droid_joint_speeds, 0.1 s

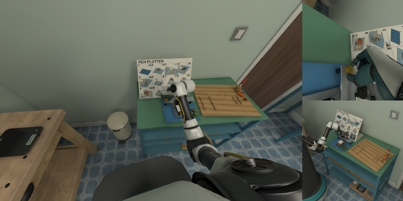R joints 22 16 101 34 -84 -47, 540 -266 78, 20 -16 -97, 65 76 0, 8, tips 13 31 124, 16 65 126, 6 45 74, -10 41 66, -21 40 60. Torso joints 358. Base. Head -15 48. Camera 83 -24 655, 62 -17 -76, -26 -97 1

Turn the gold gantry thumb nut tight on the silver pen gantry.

[0.00, 0.00, 0.00, 0.00, 0.00, 0.00, 0.90, -0.013, -0.075, 0.010, -0.010, 0.069, 0.014, 0.000, 0.000, 0.000, 0.000, 0.000, 0.000, 0.000, 0.000, 0.000, 0.000, 0.000, 0.000, 0.00, 0.00, 0.00]
